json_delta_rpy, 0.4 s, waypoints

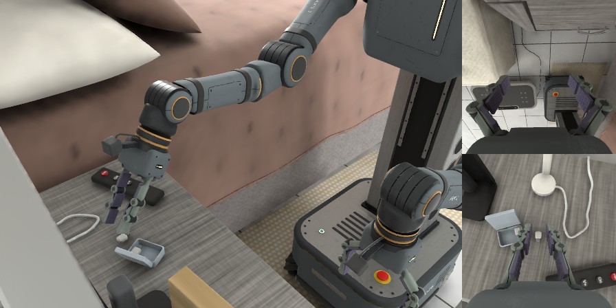R 790 -111 735, 63 12 -77, 19 -98 0, 27. L 508 249 652, 8 0 -100, 0 -100 0, 106. Camera 980 445 1301, -50 -62 -61, -77 63 -1

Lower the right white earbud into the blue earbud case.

{"right": {"position": {"x": -1.0, "y": -1.2, "z": -16.3}, "rotation": {"roll": 0.2, "pitch": 0.2, "yaw": -0.1}}, "left": {"position": {"x": 0.0, "y": 0.1, "z": -0.1}}}
